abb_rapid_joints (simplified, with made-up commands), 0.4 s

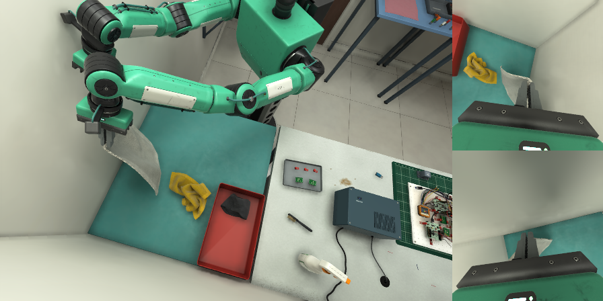R joints 101 -11 -38 32 26 -103 83, 826 -17 473, 47 -14 -87, -75 -57 -32, 2. L joints 104 5 -50 29 -137 99 62, 865 201 476, 43 12 -90, 68 -69 24, 4. Torso joints 635. Base. Camera 757 545 1020, -27 -26 -93, -83 55 10
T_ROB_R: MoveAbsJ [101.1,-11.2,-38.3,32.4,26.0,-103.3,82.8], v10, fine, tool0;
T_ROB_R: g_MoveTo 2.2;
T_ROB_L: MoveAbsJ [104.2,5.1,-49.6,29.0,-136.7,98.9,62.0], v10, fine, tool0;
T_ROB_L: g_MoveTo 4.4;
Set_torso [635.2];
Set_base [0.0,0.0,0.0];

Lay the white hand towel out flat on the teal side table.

T_ROB_R: MoveAbsJ [101.0,-10.9,-38.2,33.4,26.1,-103.8,83.1], v300, fine, tool0;
T_ROB_R: g_MoveTo 3.5;
T_ROB_L: MoveAbsJ [104.0,5.6,-49.5,30.5,-136.7,99.4,62.3], v300, fine, tool0;
T_ROB_L: g_MoveTo 0.0;
Set_base [-68.7,54.1,-8.6];
